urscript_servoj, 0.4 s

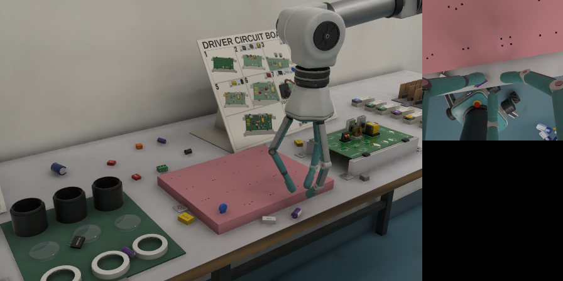R joints 83 85 -97 132 -102 79 24, 303 -308 49, -1 0 -100, -91 -41 1, 25, tips 0 -19 200, 16 9 200, -16 10 200. Torso joints 347. Base. Camera 81 426 457, 46 -80 -38, -87 -50 0
servoj([1.4556, 1.4874, -1.6955, 2.3007, -1.7722, 1.3792, 0.4111])
rq_move(219)
set_thumb([0.000, -0.019, 0.200])
set_index([0.016, 0.009, 0.200])
set_middle([-0.016, 0.010, 0.200])
set_torso([0.347])
set_base([0.000, 0.000, 0.0000])

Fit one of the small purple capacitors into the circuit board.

servoj([1.4156, 1.4351, -1.7148, 2.2954, -1.8208, 1.3430, 0.4351])
rq_move(218)
set_index([0.016, 0.010, 0.200])
set_middle([-0.017, 0.010, 0.200])
set_base([0.000, 0.000, 0.0002])
